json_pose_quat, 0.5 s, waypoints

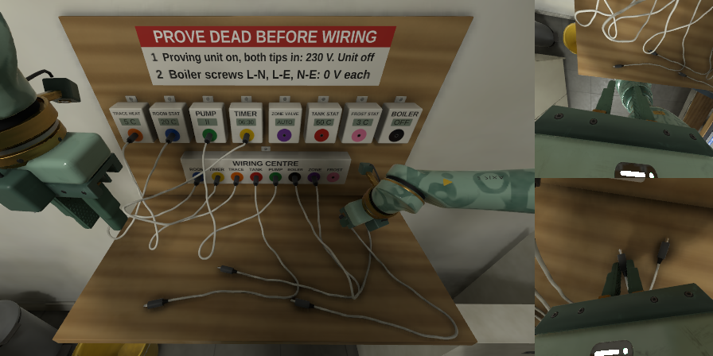R 538 -210 133, 40 18 -90, 40 -92 0, 12. L 346 214 367, 13 -3 -99, -9 -100 2, 30. Base. Head 0 39. Camera 149 0 593, 78 0 -63, 0 -100 0
{"right": {"position": [0.538, -0.210, 0.133], "rotation": [0.047, -0.955, -0.197, -0.219], "gripper": 0.012}, "left": {"position": [0.346, 0.214, 0.367], "rotation": [0.015, 0.997, -0.046, 0.065], "gripper": 0.030}, "base": [0.000, 0.000, 0.000], "head": [-0.001, 0.681]}

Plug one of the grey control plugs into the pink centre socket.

{"right": {"position": [0.539, -0.183, 0.208], "rotation": [0.008, -0.974, -0.023, -0.227], "gripper": 0.000}, "left": {"position": [0.345, 0.214, 0.367]}, "head": [0.001, 0.680]}
